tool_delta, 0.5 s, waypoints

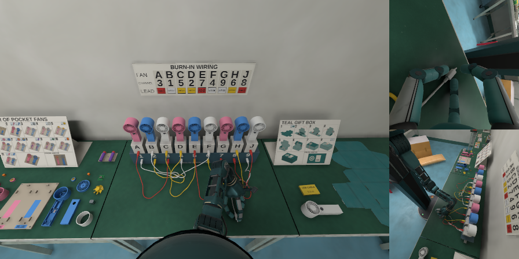R 195 796 225, 11 67 -74, -81 -37 -46, 28, tips 0 -21 151, 20 12 152, -19 11 152. Base. Head 0 46. Camera 817, 0 72 70, 100 0 0

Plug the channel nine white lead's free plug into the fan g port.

R497500503500499501489t500506501i494497500m505497500 B500500500
